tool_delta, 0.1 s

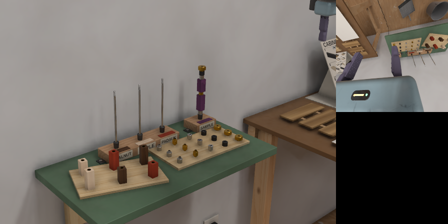R 390 300 1211, 0 100 0, -77 0 -64, 72. Base. Camera 1598, 0 39 92, 100 -1 0

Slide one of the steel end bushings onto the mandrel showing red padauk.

hold
